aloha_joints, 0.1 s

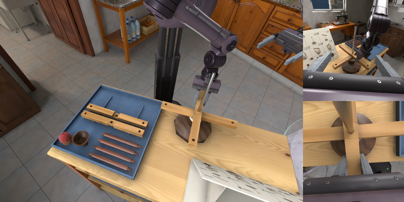R joints 96 -11 -122 93 -68 -9 40, 400 53 127, 26 -13 -96, -44 -90 0, 30. L joints 74 111 -94 119 -18 58 -126, 376 292 361, 30 -92 -26, -95 -31 0, 110. Torso joints 887. Base. Camera 830 -241 690, -63 9 -77, 13 99 1
[1.286, 1.937, -1.645, 2.080, -0.314, 1.020, -2.193, 1.00, 1.667, -0.197, -2.126, 1.618, -1.183, -0.161, 0.706, 0.27, 0.887, 0.000, 0.000, 0.000]

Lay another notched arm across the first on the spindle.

[1.286, 1.937, -1.645, 2.079, -0.314, 1.020, -2.194, 1.00, 1.660, -0.204, -2.131, 1.611, -1.181, -0.167, 0.706, 0.00, 0.887, 0.000, 0.000, 0.000]
